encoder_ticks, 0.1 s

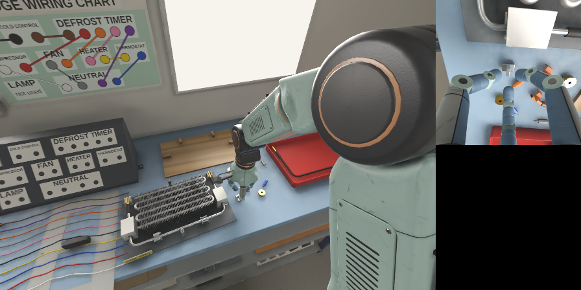R joints 1 13 119 0 38 21, 390 -6 52, 0 0 -100, 93 -38 0, 24, tips 0 -20 147, 17 10 146, -17 10 146. Torso joints 210. Base. Camera 54 185 633, 69 -22 -69, -30 -95 0
2059,2198,3397,2052,2481,2285,24,0,-20,147,17,10,146,-17,10,146,210,0,0,2048

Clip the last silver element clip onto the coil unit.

2057,2205,3398,2052,2472,2293,18,0,-15,147,13,8,146,-13,7,146,210,0,0,2048
